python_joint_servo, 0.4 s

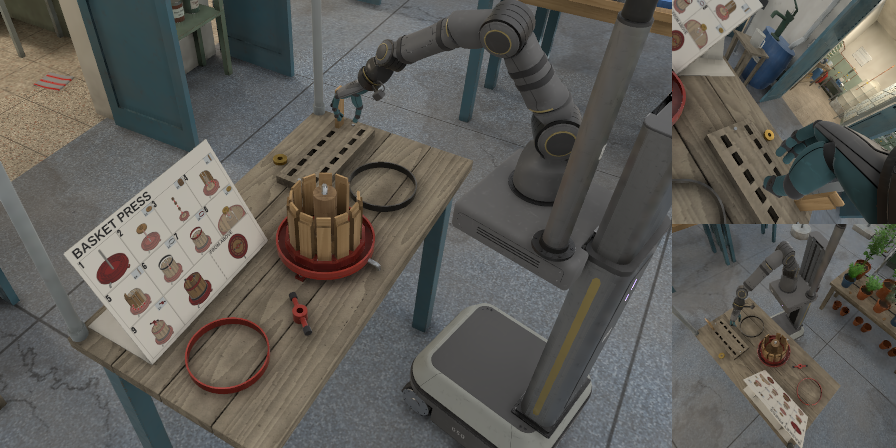R joints -36 28 -29 102 54 25 -56, 550 142 201, 0 0 -100, 90 43 0, 28, tips 13 19 105, 18 60 106, 3 60 105. Torso joints 588. Base. Camera -333 1114 1108, 49 -52 -70, -73 -69 0
arm.servo_j([-0.628, 0.489, -0.505, 1.785, 0.946, 0.430, -0.974])
arm.gripper.move(0.028)
arm.move_thumb(0.013, 0.019, 0.105)
arm.move_index(0.018, 0.060, 0.106)
arm.move_middle(0.003, 0.060, 0.105)
torso.move(0.588)
base.move(0.000, 0.000, 0.000)

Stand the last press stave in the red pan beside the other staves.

arm.servo_j([-0.402, 0.785, -0.557, 1.363, 0.984, 0.614, -0.903])
arm.move_thumb(0.013, 0.019, 0.104)
arm.move_index(0.017, 0.060, 0.105)
